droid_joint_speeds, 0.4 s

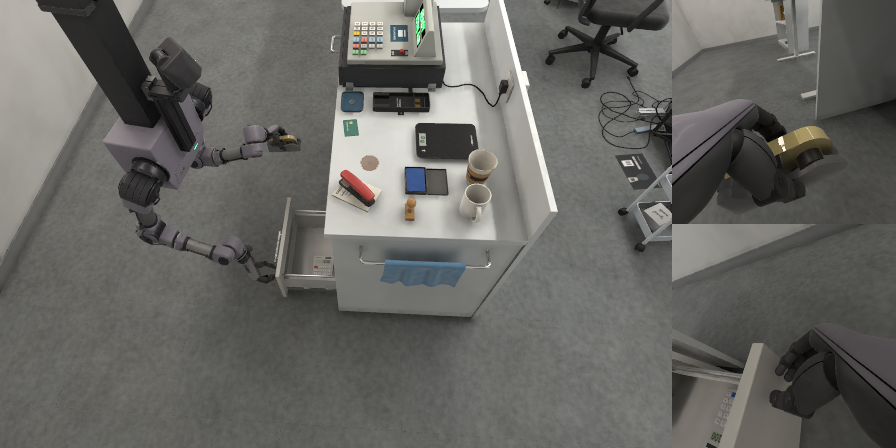R joints -25 -2 100 156 33 -61, 373 -167 239, 71 41 -57, 19 -89 -41, 20, tips 15 29 124, 22 64 125, 5 64 126, -12 65 122, -32 66 110. L joints -22 -6 135 -46 -92 99, 288 379 471, 43 10 -90, 23 -97 0, 51, tips 15 -10 124, 23 -77 125, 5 -77 125, -14 -78 121, -34 -77 109. Torso joints 18. Base. Camera 894 -828 1888, -16 50 -85, 97 24 -4

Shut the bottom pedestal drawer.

[0.65, -0.09, -0.52, -0.06, 0.14, -0.04, 0.78, 0.000, 0.000, 0.000, 0.000, 0.000, 0.000, 0.000, 0.000, 0.000, 0.000, 0.000, 0.000, 0.000, 0.000, 0.000, 0.02, 0.01, -0.01, 0.01, -0.01, 0.00, 0.62, 0.000, 0.000, 0.000, 0.000, 0.000, 0.000, 0.000, 0.003, -0.002, 0.000, 0.000, 0.000, 0.000, -0.001, -0.002, 0.000, 0.000, 0.000, 0.000]
